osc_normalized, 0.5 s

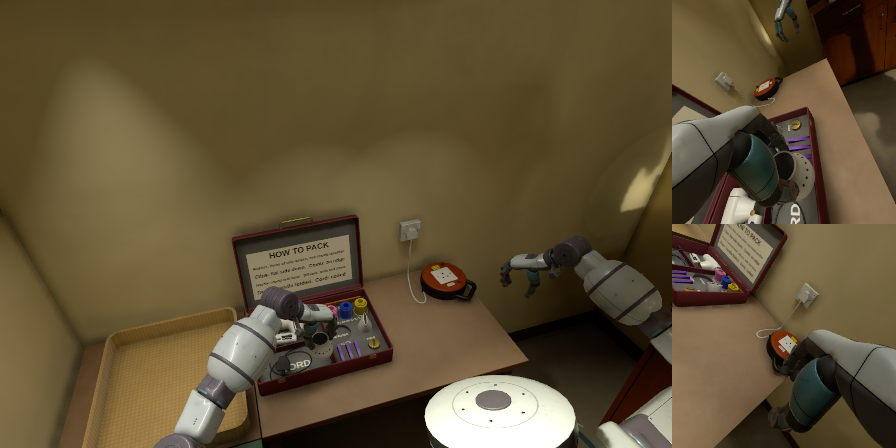R 709 -520 226, 1 0 -100, 90 43 1, 58, tips 22 19 153, 30 97 155, 5 97 155. L 715 197 194, -1 0 -100, -38 92 0, 49, tips 22 -22 154, 30 -91 155, 6 -92 154. Base. Camera -149 355 1249, 80 -21 -57, -27 -96 -3

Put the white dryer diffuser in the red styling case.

[0.000, 0.000, 0.000, 0.000, 0.000, 0.000, 0.03, 0.000, 0.000, 0.000, 0.000, 0.000, 0.000, 0.000, 0.000, 0.000, 0.625, -0.488, -0.202, 0.005, 0.002, 0.203, 0.42, 0.000, 0.000, 0.000, 0.000, 0.000, 0.000, 0.000, 0.000, 0.000, 0.000, 0.000, 0.000]
